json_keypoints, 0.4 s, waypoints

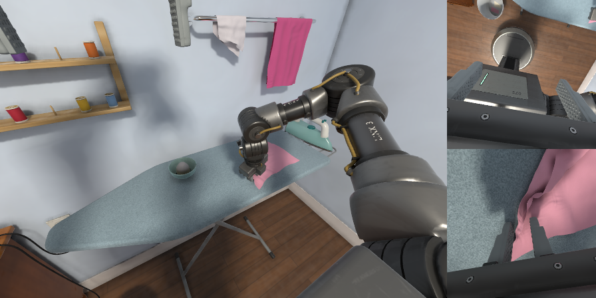R 504 -392 899, 20 -26 -94, 20 -93 30, 25. L 314 -40 1390, 0 0 -100, 0 -100 0, 110. Camera 127 -43 1392, 71 -39 -58, -48 -88 0
{"right": {"points": [480.1, -360.5, 1012.1, 499.6, -370.8, 892.0, 508.7, -413.1, 905.6]}, "left": {"points": [314.1, -40.4, 1509.9, 314.1, -105.4, 1389.9, 314.1, 24.6, 1389.9]}}

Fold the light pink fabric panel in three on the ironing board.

{"right": {"points": [479.5, -358.5, 1051.8, 499.0, -368.7, 931.6, 508.2, -411.1, 945.3]}, "left": {"points": [314.2, -40.4, 1509.9, 314.2, -105.4, 1389.9, 314.3, 24.6, 1389.9]}}
